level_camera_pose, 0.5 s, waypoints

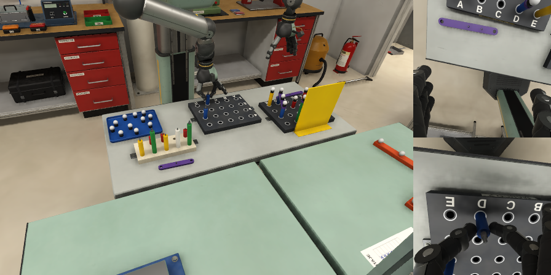R 31 624 1020, 9 100 4, 85 -10 52, 15, tips 0 -16 145, 23 84 143, 0 17 147, -23 84 143. L 377 488 1210, 0 100 0, -87 0 -50, 126, tips 0 76 145, 23 -74 147, 0 -74 147, -23 -74 147. Base. Camera 1540, 3 65 76, 100 -4 0
R508656505509600504585490552015t500500500i500500500m500500500r500500500 L594622553500600500413500450126t500500500i500500500m500500500r500500500 B500500500

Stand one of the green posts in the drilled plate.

R508654505509600504585490552039t500487500i500517488m500510500r500517488 L594622552500600500413500450126
